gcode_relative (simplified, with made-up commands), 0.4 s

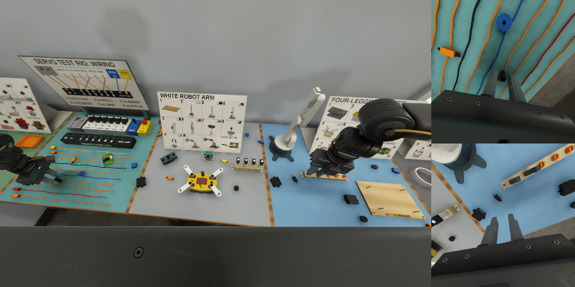R 356 -392 945, 0 0 -100, -32 -95 0, 23. L 372 751 828, -1 0 -100, -98 -17 1, 24. Base. Head 0 55. Camera 122 0 1478, 57 0 -82, 0 -100 0

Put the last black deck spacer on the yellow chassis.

T2 G91 G1 X0.2 Y0.1 Z-0.3 A0.0 B-0.2 C0.0 S0.0
